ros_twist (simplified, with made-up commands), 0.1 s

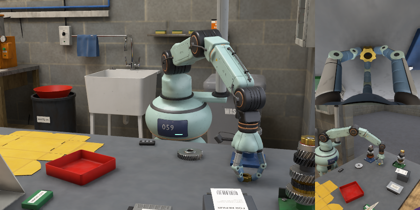R 560 341 15, 0 0 -100, -83 56 0, 33, tips 0 -24 145, 22 12 146, -21 12 145. Base. Camera 1669 333 487, -95 -24 -22, -24 97 -1

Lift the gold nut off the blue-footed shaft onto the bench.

twist: {linear: {x: 0.000, y: 0.000, z: 0.000}, angular: {x: 0.00, y: 0.00, z: 0.00}}
gripper: {position: 0.020}
thumb: {thumb_x: -0.005, thumb_y: -0.130, thumb_z: 0.060}
index: {index_x: 0.174, index_y: 0.096, index_z: 0.115}
middle: {middle_x: -0.152, middle_y: 0.089, middle_z: 0.095}
cmd_vel: {linear: {x: 0.000, y: 0.000}, angular: {z: 0.00}}
